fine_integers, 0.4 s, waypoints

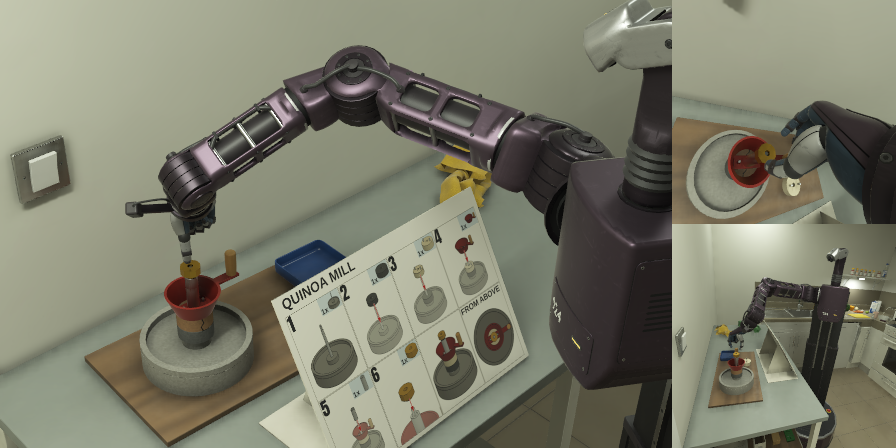R 540 -438 239, 0 0 -100, -6 -100 0, 25, tips 13 14 104, 13 66 105, 5 37 62, -8 33 56, -17 33 50. Base. Camera 577 884 1175, -16 -81 -57, -98 19 1
54031,-43802,23882,31369,-958,31,2519,1308,1351,10446,1292,6563,10529,474,3697,6197,-820,3338,5575,-1739,3285,5020,0,0,0

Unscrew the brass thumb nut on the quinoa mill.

53648,-43789,19804,31447,-961,-77,1831,1308,1851,10446,1292,6063,10529,520,3655,6193,-826,3327,5566,-1794,3286,5021,-1,-21,2
